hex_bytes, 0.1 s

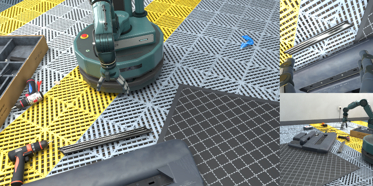R -159 741 824, 0 100 0, 99 0 -14, 106, tips 0 -63 122, 10 62 123, -10 62 123. Camera 1049, -4 68 73, 100 6 0

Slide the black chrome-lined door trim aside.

8118B98BD8077E9978000800800800800800800800800800
